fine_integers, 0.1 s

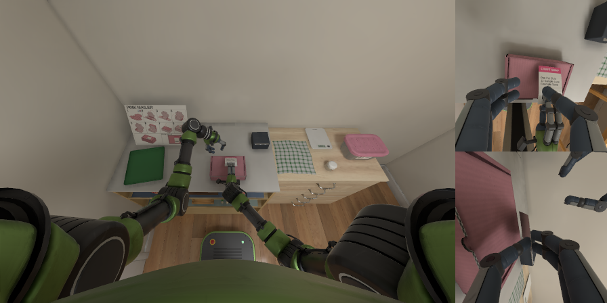R 525 -20 998, 97 0 -22, 22 0 97, 0, tips 0 -7 144, 12 6 146, -12 6 146. L 604 63 1065, 1 -20 -98, 6 -98 20, 35, tips 0 27 145, 12 -26 147, -12 -26 147. Base. Head 0 57. Camera 104 0 1824, 54 0 -84, 0 -100 0
52522,-2012,99771,13689,13772,10961,0,0,-687,14418,1152,635,14599,-1151,597,14605,60413,6282,106506,29382,914,128,3540,0,2663,14507,1152,-2577,14679,-1152,-2597,14693,0,0,0,9,9998

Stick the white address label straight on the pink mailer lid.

52205,-2132,97602,14385,14466,10415,0,0,-27,14120,1151,53,14360,-1152,-76,14304,60537,796,102003,30699,674,150,3545,0,2689,14512,1152,-2642,14671,-1151,-2654,14686,4,-9,-1,29,10000
